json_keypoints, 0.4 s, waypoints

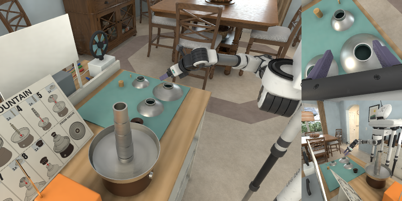R 696 -156 132, 68 -22 -69, -31 -95 0, 84. Base. Camera 351 648 654, 38 -69 -62, -87 -49 0
{"arm": {"points": [613.5, -129.6, 215.5, 711.7, -106.8, 132.3, 679.4, -205.8, 132.1]}, "base": [0.0, 0.0, 0.000]}

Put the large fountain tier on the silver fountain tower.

{"arm": {"points": [620.9, -152.3, 182.0, 721.5, -137.1, 99.8, 682.4, -233.6, 100.1]}, "base": [-0.1, 0.0, 0.000]}
